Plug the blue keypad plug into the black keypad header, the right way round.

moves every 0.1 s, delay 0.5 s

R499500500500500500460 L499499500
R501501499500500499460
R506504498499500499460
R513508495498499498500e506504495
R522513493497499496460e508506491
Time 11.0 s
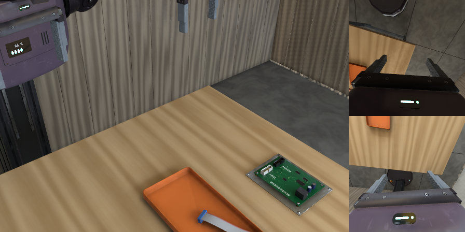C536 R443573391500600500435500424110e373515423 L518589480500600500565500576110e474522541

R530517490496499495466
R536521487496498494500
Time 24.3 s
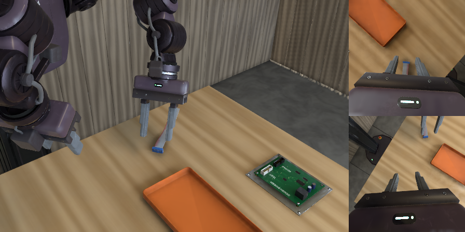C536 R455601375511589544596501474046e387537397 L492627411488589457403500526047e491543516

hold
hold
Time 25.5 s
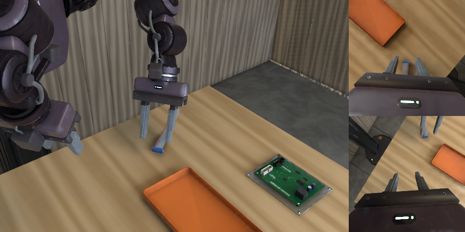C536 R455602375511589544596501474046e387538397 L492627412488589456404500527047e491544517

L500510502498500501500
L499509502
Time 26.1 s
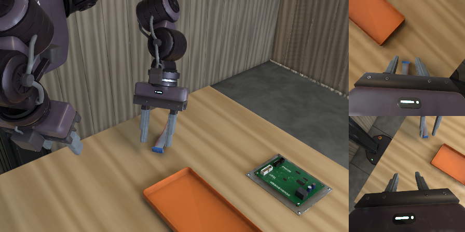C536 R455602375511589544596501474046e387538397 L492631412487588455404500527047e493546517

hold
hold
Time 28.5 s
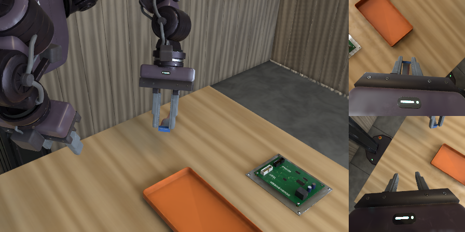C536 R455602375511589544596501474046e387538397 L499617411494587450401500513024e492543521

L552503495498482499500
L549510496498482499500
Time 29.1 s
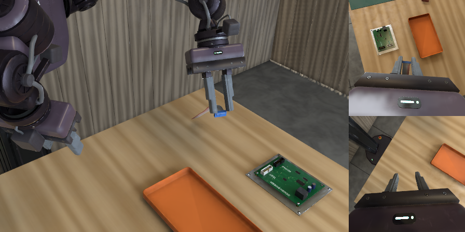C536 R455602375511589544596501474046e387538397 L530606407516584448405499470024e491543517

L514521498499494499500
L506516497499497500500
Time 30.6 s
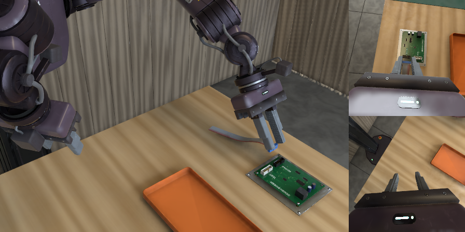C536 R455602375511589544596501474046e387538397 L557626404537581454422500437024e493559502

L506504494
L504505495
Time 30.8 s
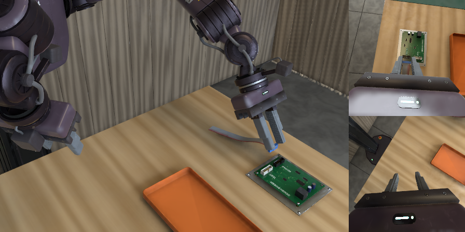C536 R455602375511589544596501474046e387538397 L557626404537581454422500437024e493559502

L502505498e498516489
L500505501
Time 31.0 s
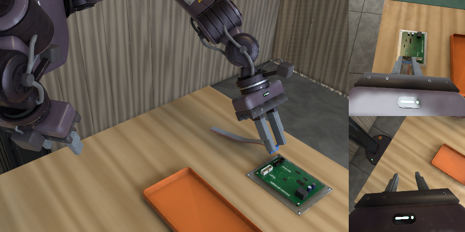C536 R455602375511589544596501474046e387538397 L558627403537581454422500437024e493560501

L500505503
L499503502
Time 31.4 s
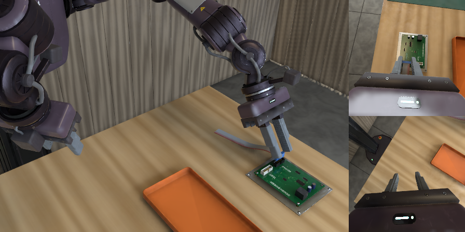C536 R455602375511589544596501474046e387538397 L560629400537581454422500438024e491563496

hold
hold
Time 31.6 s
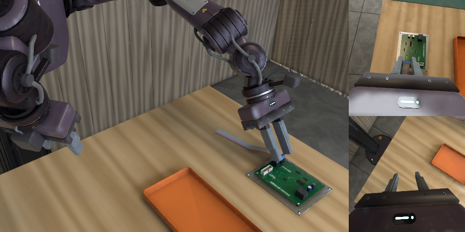C536 R455602375511589544596501474046e387537397 L561630400537581454422500437024e492566495

hold
L498500502
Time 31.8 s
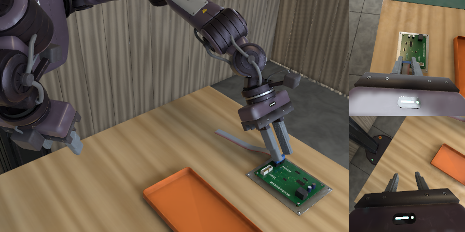C536 R455601375511589544596501474046e387537397 L561630400537581454422500437024e492566495

L498497502
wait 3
L498499502
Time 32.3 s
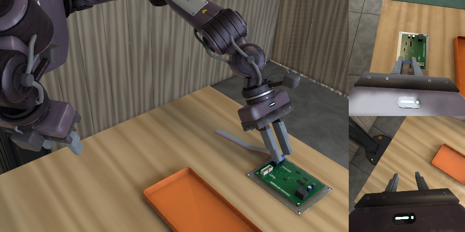C536 R455602375511589544596501474046e387537397 L561630400537581454422500437024e492566496

L499501502
L499502502
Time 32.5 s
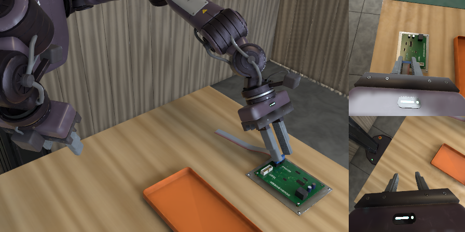C536 R455602375511589544596501474046e387538397 L561630400537581454422500437024e492566495

L498503502
L498503502
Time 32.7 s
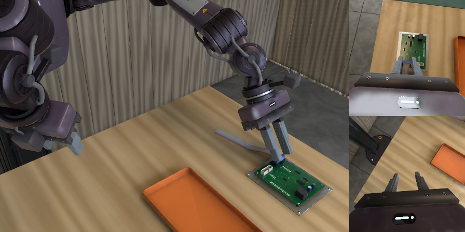C536 R455602375511589544596501474046e387537397 L560630400537581454422500437024e492566495

hold
hold
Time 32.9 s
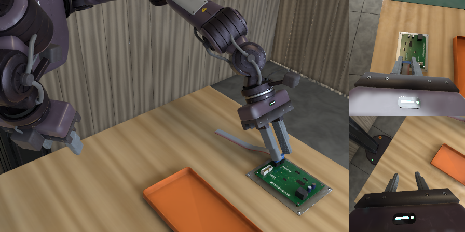C536 R455601375511589544596501474046e387537397 L560630400537581454422500438024e492566496

hold
hold
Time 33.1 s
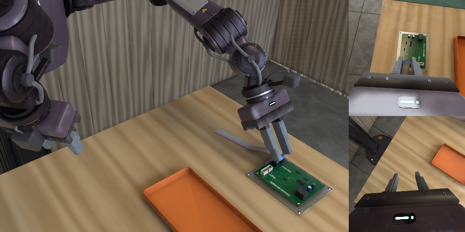C536 R455602375511589544596501474046e387537397 L560630400537581454422500437024e492566496

hold
L498504502
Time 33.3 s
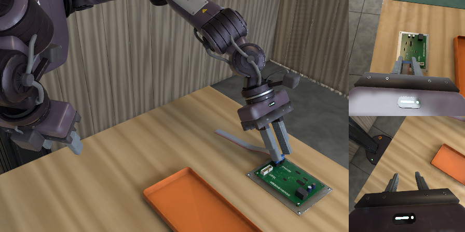C536 R455602375511589544596501474046e387537397 L560630401537581454422500437024e492566496

L499507502
L499509502
L498511502
L498513502
L498515502
L498517502
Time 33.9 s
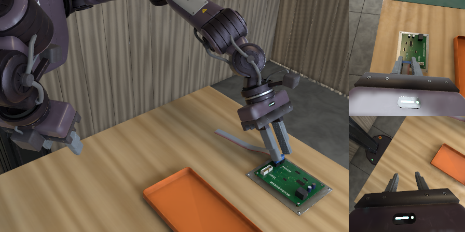C536 R455602375511589544596501474046e387537397 L560630401537581454422500437024e492566496

L498519502
L498521502
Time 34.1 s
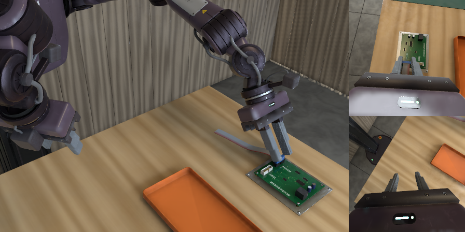C536 R455601375511589544596500474046e387537397 L560631400537580453422500437024e492566496

L498519502
L498520502
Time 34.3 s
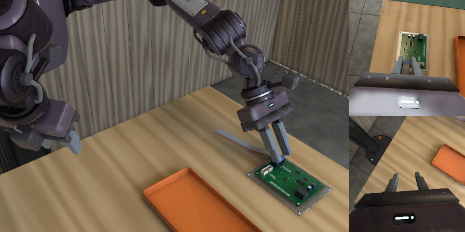C536 R455601375512589544596500474046e387538397 L560631400538580453422500437024e492567496

L498523502
L501501501500500500500
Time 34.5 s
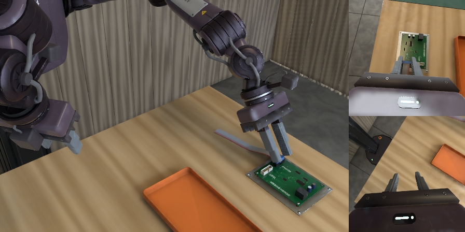C536 R455601376512589544596500474046e387538397 L560631400538580453422500437024e493567496

L499502501502500501500
L499502501
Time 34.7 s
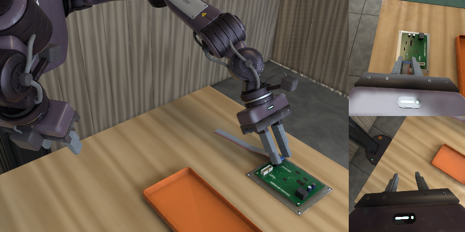C536 R455602375512589544596500474046e387538397 L560633400538580453422500437025e493568496

L499501501500500500500
hold
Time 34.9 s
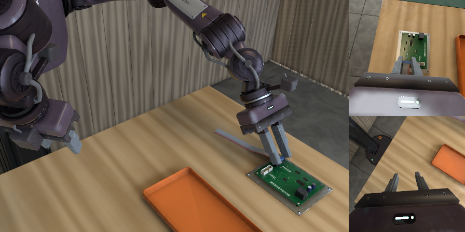C536 R455601376512589544596500474046e388538397 L560633400538579452422500437024e493568496

hold
L498499502501500501500
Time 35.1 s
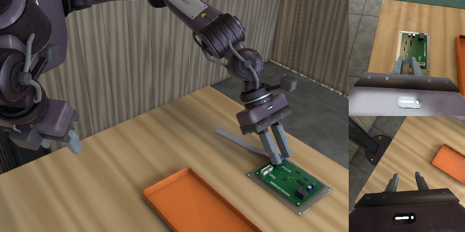C536 R455602375512589544596500474046e388538397 L560633400538579452422500437024e493568497

L498497502
L498496502
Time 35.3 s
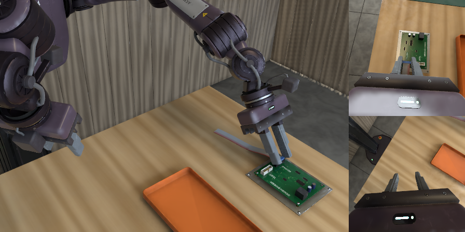C536 R455602375511589544596501474046e388538397 L561633400537580454422500437024e493567496

hold
hold
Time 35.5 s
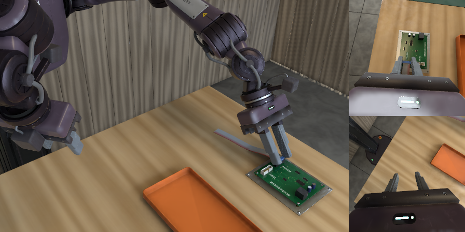C536 R455602375511589544596501474046e387538397 L561633400537580454422500437024e493567496

hold
Re509504501 L498498502
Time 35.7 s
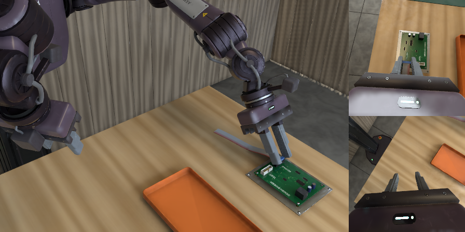C536 R455602375511589544596501474046e387537397 L561633400537581454422500437024e492567495

hold
hold
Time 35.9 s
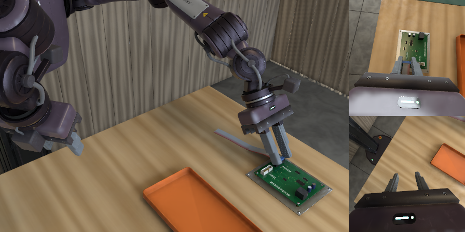C536 R455602375511589544596501474046e387537397 L561633400537581455422500437024e492567495

hold
L498499502
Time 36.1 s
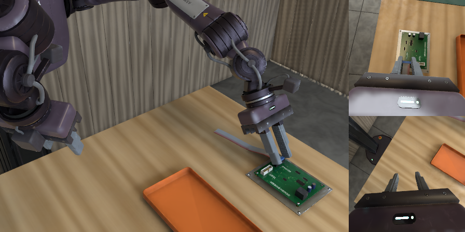C536 R455602375511589544596501474046e387537397 L561633400537581455422500437024e492567495

hold
hold
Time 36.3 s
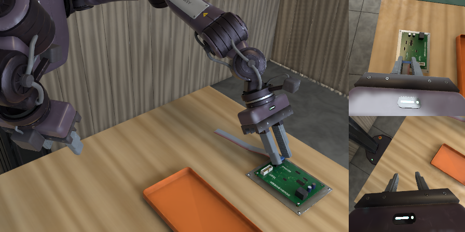C536 R455601375511589544596501474046e387538397 L561633400537581454422500437024e492567495

hold
hold
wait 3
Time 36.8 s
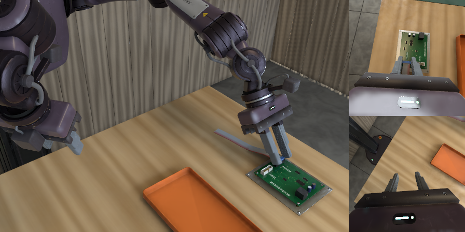C536 R455602375511589544596501474046e387538397 L561633400537581454422500437024e492567495

hold
L498499502500500500522
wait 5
L499497502
L498492504
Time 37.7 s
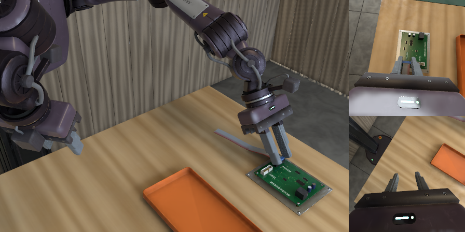C536 R455602375511589544596501474046e388538397 L561633400537581454422500437024e492567495

L496485505
L495479506
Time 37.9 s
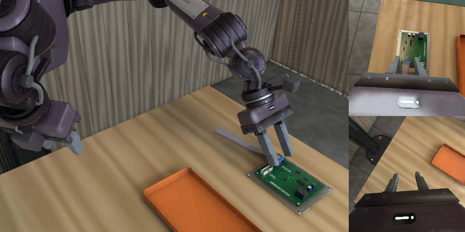C536 R455602375511589544596501474046e388538397 L560633400537581454422500437046e492567495

L494474508
L493468510
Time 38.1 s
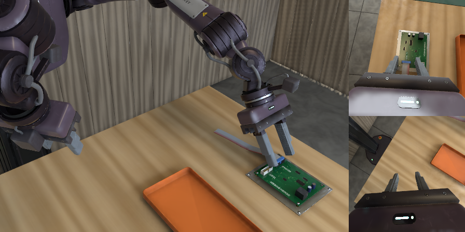C536 R455602375511589544596501474046e388538397 L560633400537581454422500437046e492567495

L492466511
L493470510
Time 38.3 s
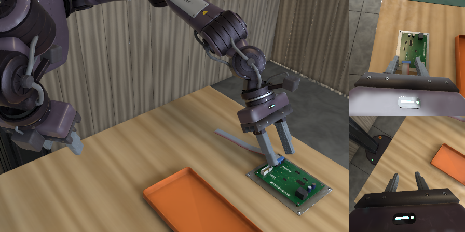C536 R455602375511589544596501474046e388538397 L560631401537581454422500437046e492566496

L494478507
L496487505
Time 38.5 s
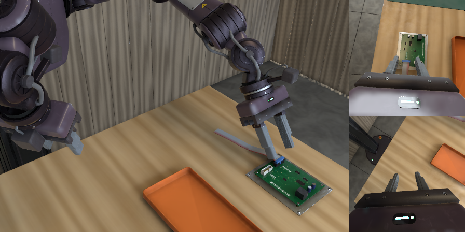C536 R455602375511589544596501474046e388538397 L559627401537581454422500437046e492563498

L498492503
hold
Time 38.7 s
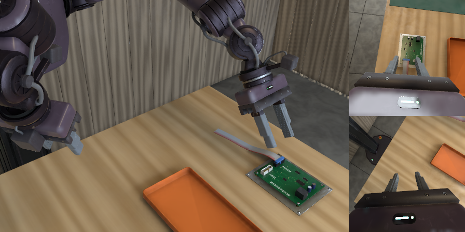C536 R455602375511589544596501474046e388538397 L558620403537581454422500437046e493559500

hold
hold
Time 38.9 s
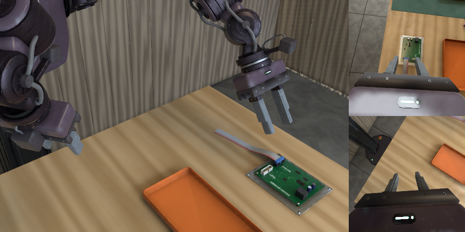C536 R455601375511589544596501474046e388538397 L557613405537581454422500437046e492555503

hold
hold
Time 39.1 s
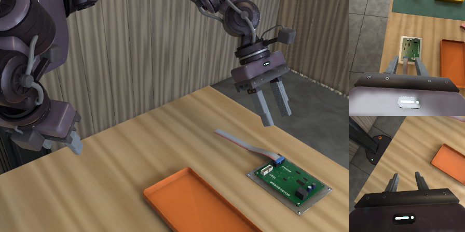C536 R455602375511589544596501474046e388538397 L556610406537581454422500437046e492553504

L498500502
hold
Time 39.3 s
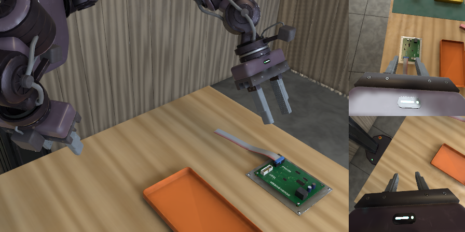C536 R455602375511589544596501474046e388538397 L556609406537581454422500437046e492553504

hold
hold
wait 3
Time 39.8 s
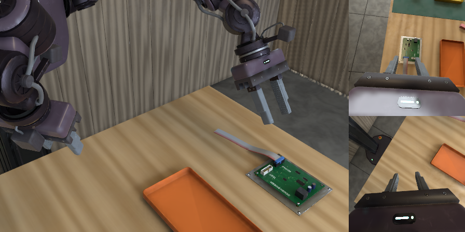C536 R455602375511589544596501474046e388538397 L556609406537581454422500437046e492553504

hold
hold
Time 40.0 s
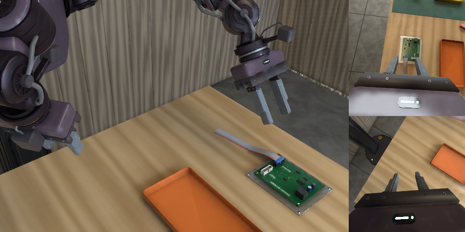C536 R455602375511589544596501474046e388538397 L556609406537581454422500437046e492553504

hold
hold
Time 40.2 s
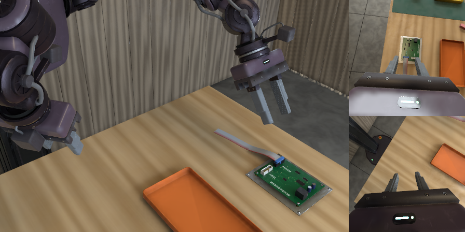C536 R455602375511589544596501474046e388538397 L556609406537581454422500437046e492553504

hold
hold
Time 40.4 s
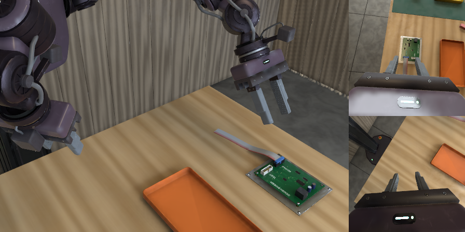C536 R455602375511589544596501474046e388538397 L556609406537581454422500437046e492553504

hold
hold
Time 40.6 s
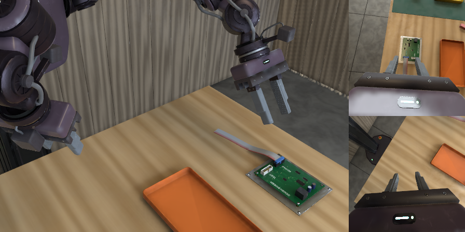C536 R455602375511589544596501474046e388538397 L556609406537581454422500437046e492553504

done
